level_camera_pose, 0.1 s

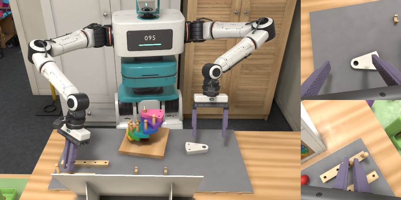R -318 811 827, -22 94 -26, -77 -1 64, 12. L 231 781 974, -1 94 -34, -100 0 4, 108. Base. Camera 1681, -1 53 85, 100 1 0
R421703457478594474423499564012 L558695494499594466400500504108 B500500500

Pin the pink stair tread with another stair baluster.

R421699457478594474423499564000 L558695493
